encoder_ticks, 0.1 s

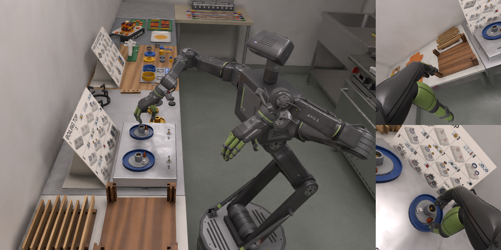R joints 94 55 -94 112 -124 70 -113, 527 -219 134, 3 0 -100, 100 -5 3, 40, tips 15 19 124, 24 74 125, 6 74 125, -10 40 66, -21 39 60. L joints 34 110 4 120 108 -81 30, 333 374 353, 0 0 -100, -100 0 0, 96, tips 15 12 123, 21 -106 124, 4 -106 125, -13 -107 122, -28 -104 102. Torso joints 404. Base. Camera 827 1192 1060, -29 -78 -55, -95 31 5
3116,2668,978,3323,641,2849,764,40,15,19,124,24,74,125,6,74,125,-10,40,66,-21,39,60,2436,3304,2091,3413,3280,1132,2386,96,15,12,123,21,-106,124,4,-106,125,-13,-107,122,-28,-104,102,404,0,0,2048

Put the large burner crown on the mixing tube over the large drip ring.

3101,2782,975,3380,639,2813,718,40,15,19,124,23,74,125,6,74,125,-10,40,65,-21,39,60,2436,3305,2091,3413,3280,1132,2386,96,15,12,123,21,-106,124,4,-106,125,-13,-107,122,-28,-104,102,403,0,0,2048
